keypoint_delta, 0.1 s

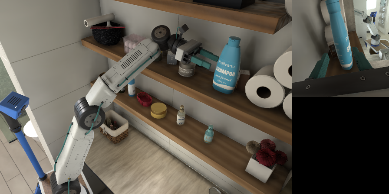R 233 346 684, 77 18 -61, -62 0 -78, 58. Camera 1137, -1 59 81, 100 2 0

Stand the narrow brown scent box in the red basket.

R515504486496500491491500495
